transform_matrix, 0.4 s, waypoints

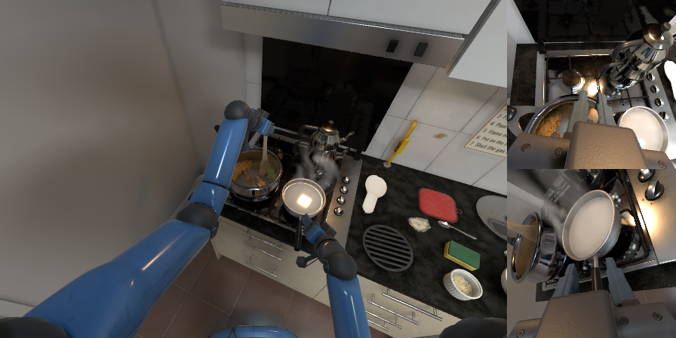R 463 -197 200, 82 8 -57, -32 -76 -56, 42. L 762 -57 365, 55 -46 -70, -64 -77 0, 14. Base. Head 0 50. Camera 108 0 911, 64 0 -77, 0 -100 0
right matrix: 0.478 -0.324 0.816 0.463 -0.645 -0.760 0.077 -0.197 0.596 -0.564 -0.572 0.200; gripper: 0.042
left matrix: 0.539 -0.639 0.549 0.762 -0.448 -0.769 -0.455 -0.057 0.713 -0.001 -0.701 0.365; gripper: 0.014
base: 0.000 0.000 0.000
head: 0.001 0.872

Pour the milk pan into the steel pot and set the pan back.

right matrix: 0.478 -0.323 0.817 0.463 -0.645 -0.760 0.077 -0.197 0.596 -0.564 -0.572 0.201
left matrix: 0.538 -0.639 0.550 0.792 -0.448 -0.770 -0.455 0.005 0.714 -0.002 -0.700 0.366; gripper: 0.000
head: 0.004 0.871
